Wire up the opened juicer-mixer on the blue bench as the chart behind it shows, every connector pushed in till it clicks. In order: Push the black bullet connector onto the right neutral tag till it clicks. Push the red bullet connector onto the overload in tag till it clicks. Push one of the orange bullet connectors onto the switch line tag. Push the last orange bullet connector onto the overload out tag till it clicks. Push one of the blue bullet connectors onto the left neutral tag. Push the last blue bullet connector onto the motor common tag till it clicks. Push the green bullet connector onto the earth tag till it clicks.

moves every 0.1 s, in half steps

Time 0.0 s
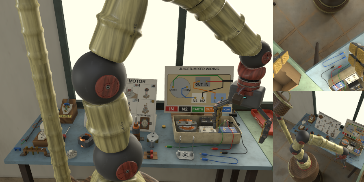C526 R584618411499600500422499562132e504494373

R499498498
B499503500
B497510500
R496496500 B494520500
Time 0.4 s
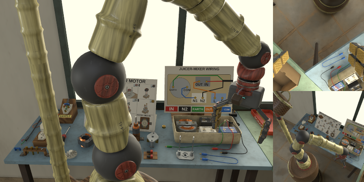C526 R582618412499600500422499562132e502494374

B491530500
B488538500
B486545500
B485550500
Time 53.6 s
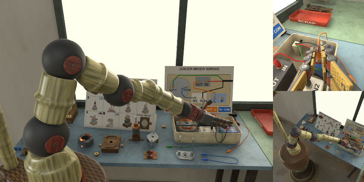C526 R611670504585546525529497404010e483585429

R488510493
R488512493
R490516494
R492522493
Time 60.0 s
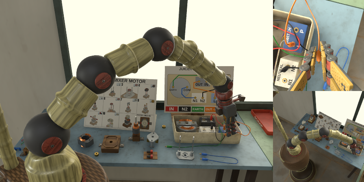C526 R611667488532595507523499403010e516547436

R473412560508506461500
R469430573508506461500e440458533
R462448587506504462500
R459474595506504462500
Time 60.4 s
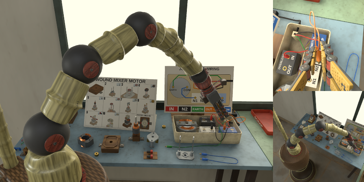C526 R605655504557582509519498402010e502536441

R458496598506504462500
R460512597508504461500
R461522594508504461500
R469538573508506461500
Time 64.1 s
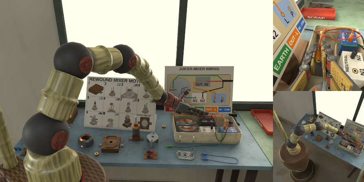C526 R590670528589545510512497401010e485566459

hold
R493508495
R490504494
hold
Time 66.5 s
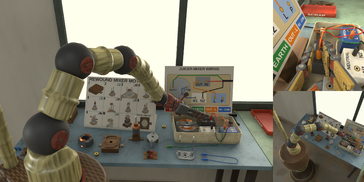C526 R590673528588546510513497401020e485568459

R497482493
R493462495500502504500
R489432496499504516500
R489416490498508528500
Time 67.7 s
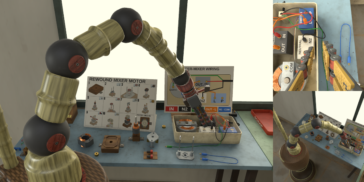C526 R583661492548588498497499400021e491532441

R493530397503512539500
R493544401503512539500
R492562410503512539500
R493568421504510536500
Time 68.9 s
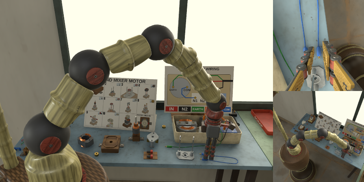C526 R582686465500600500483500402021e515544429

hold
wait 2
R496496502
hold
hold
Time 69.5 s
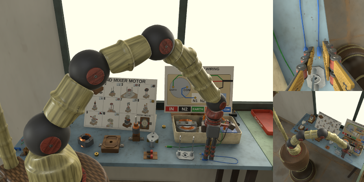C526 R582686465500600500483500402021e515544429

hold
R496504497
R496514497
R496522497
R496522497500500500480
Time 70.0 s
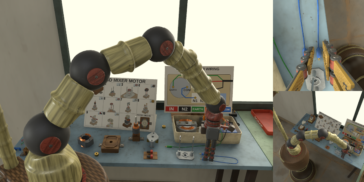C526 R582689465500600500483500402021e515546430

R496518497
R497510499
R497504499
hold
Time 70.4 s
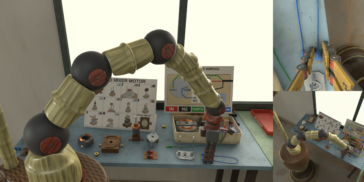C526 R582692465500600500483500402018e516547430

hold
hold
hold
hold
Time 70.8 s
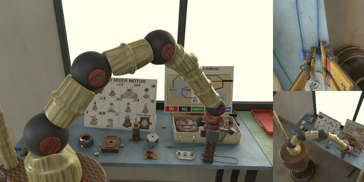C526 R582692465500600500483500402010e516548430

R498486501
R498470501499500494500
R496448506498500481500
R495436513493498468500
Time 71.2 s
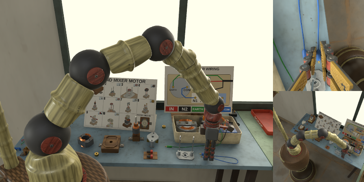C526 R582687465505600499483500402010e513543430

R500440538492498460500
R507452561492498460500
R512462572492498460500
R515462573492498460500
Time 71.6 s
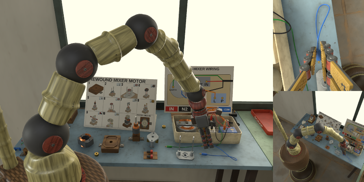C526 R583677475533594493484499401010e501537436

R512462572493496459500
R512460572493496459500
R512462570493498457500
R512464570493498457500
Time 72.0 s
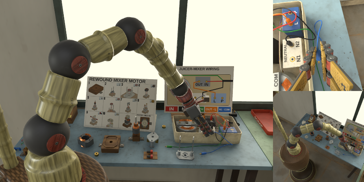C526 R586670490558581490485498401010e492541444

R513466569494498456500
R514468566495498458500
R509484551494498461500
R503502534495498462500
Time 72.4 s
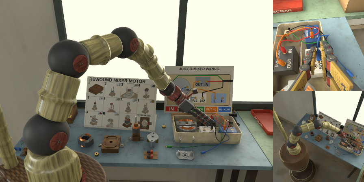C526 R589665504579560487486497401010e487551453

R500516513497498470500
R498520501498498481500
R500514496
R500504496500500496500
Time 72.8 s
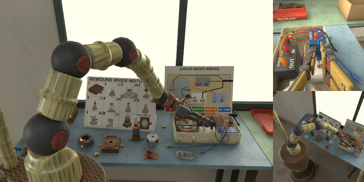C526 R589669506587547487487497401010e485559456

hold
R498498496500500500500
hold
hold
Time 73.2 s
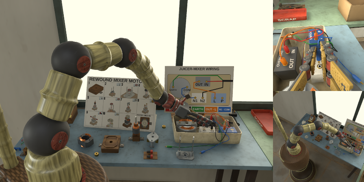C526 R589669506587547487487497401010e485560456

R502496495
hold
hold
hold
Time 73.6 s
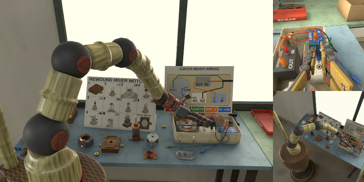C526 R589669505587547487487497401010e485560456

hold
hold
hold
hold
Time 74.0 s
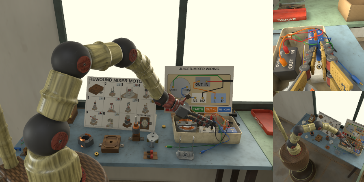C526 R589669506587547487487497401010e485560456

hold
hold
hold
hold
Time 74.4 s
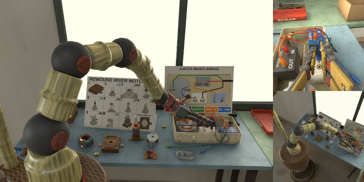C526 R589669505587547487487497401010e485560456

hold
hold
hold
hold
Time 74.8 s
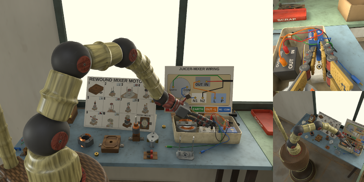C526 R589669505587547487487497401010e485560456

hold
hold
hold
hold
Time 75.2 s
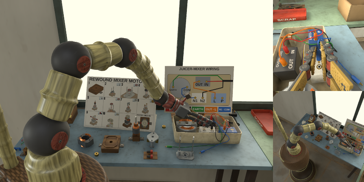C526 R589669505587547487487497401010e485560456

hold
R498500496
R496504497
R495506498
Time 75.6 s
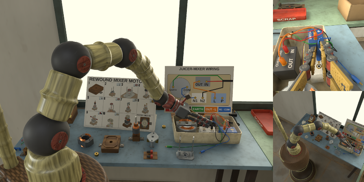C526 R589670505587547487487497401010e485560456

R495506498
R494506496
R494506496
R494506496
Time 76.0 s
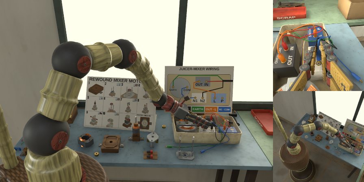C526 R588671505587547487487497401010e485561457

R492502497
R488500499
R484500499
R481500498
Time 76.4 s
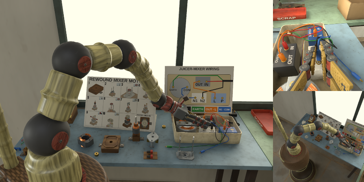C526 R587671505588546487487498401010e485561457

R481502498
R481504498
R486506498
R490508498
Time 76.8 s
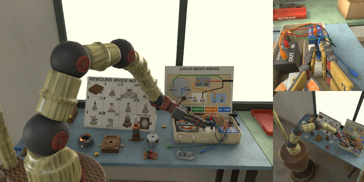C526 R585671506588545487487498401011e483561457

hold
hold
hold
hold
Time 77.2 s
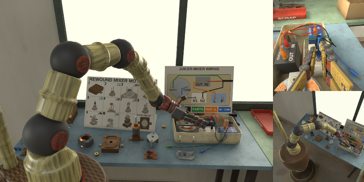C526 R585671506588545487486498401010e483561458

hold
hold
R494504496
hold
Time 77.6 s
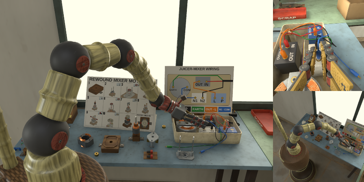C526 R584671506588546487487497401010e483561458

hold
R496508495
R496514495
R497520495
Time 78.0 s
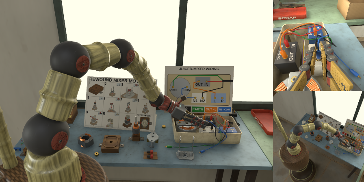C526 R584671506588545487487498401010e483561458

R497526493
R500522491
R500520491
hold
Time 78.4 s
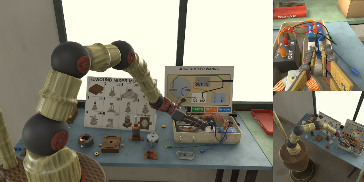C526 R584673506588545487487498401010e484563458

hold
R499508494500500504510
R498500496
R498500496499500503500
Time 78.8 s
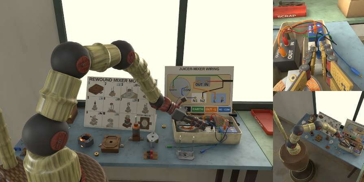C526 R585673506588546487487498401010e484562458

R498498496
hold
hold
hold
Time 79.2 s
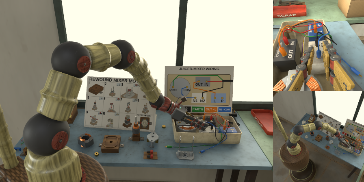C526 R584673506588547487487497401020e484562458

R500496496
R496484497
R495466498501500502500
R493442499502498514500
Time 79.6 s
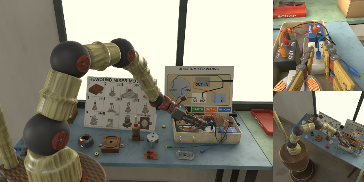C526 R584671506587547487487497401021e483559457

R490424498503496530500
R492408497505494538500
R494412492505494542500
R497436466505492542500
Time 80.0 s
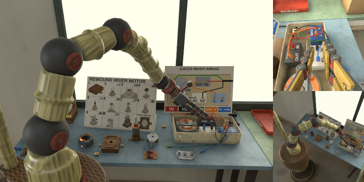C526 R582655505574566492491498400021e482539448

R499464434503490543500
R500488411502488541500
R500498409502488541500
R498524417499488540500
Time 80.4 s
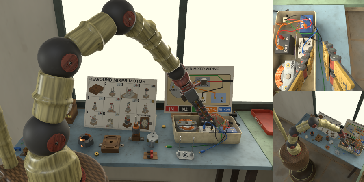C526 R581651490552585499500498400021e486524436

R500546431499486540500
R500572453499484538500
R504582476498482537500
R502588490495478536500
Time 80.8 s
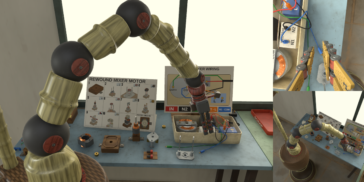C526 R581664480527596502512499401021e499527433

R503586496496476533500
R502578499496476529500
R498566501494476525500
R498546501495480518500
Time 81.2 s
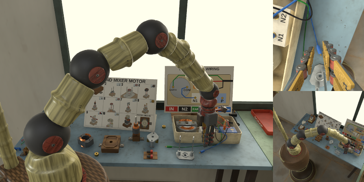C526 R582681480505600501529500404021e512543437

R498530501498486510500
R498512501
R495502498500498500500
hold
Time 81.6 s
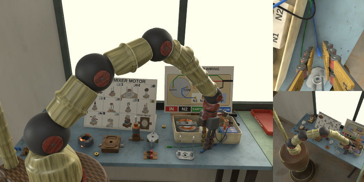C526 R582686481500600500535500406021e515547438

hold
hold
hold
R496496502
hold
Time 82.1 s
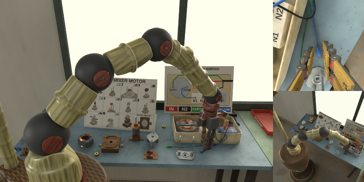C526 R582686481500600500535500406021e515548438

R496496502
hold
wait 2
R496506497
R498516496
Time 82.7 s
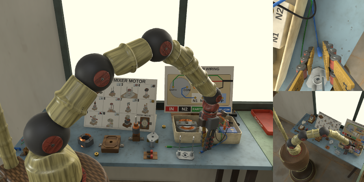C526 R582687481500600500535500406021e515548438

R498522496
R499522498500500500479
R497516499
R496512500
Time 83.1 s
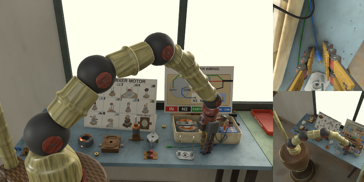C526 R582692480499600500535500406021e516551439

hold
hold
hold
hold
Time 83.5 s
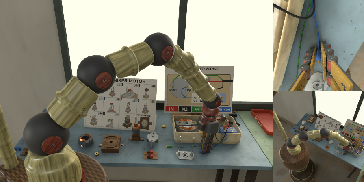C526 R582692481500600500535500406011e516552439

hold
hold
R497488499
R497474499501502497500
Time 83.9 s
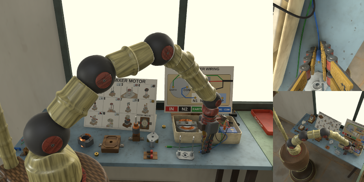C526 R582691481500600500535500406010e516552439

R497450504503514492500
R495434509504526485500
R495424518505528478500
R492426526504524471500
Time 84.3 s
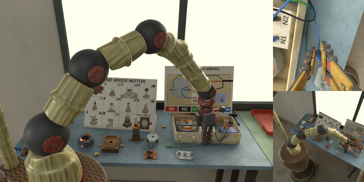C526 R582678483512599502519500402010e510541437

R493430532503518465500
R494434538504514462500
R491440546504510462500
R490446554503508461500
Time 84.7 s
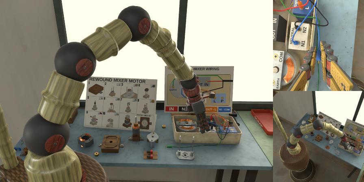C526 R581666492538592502509499400010e497531439

R492460562502506459500
R493476568502504459500
R493490572502504459500
R493496572502504459500
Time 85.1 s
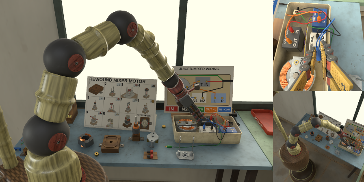C526 R579662506563578502506497400010e486535445

R494500571502502459500
R495506569502500459500
R494516556502500459500
R495524540501500462500
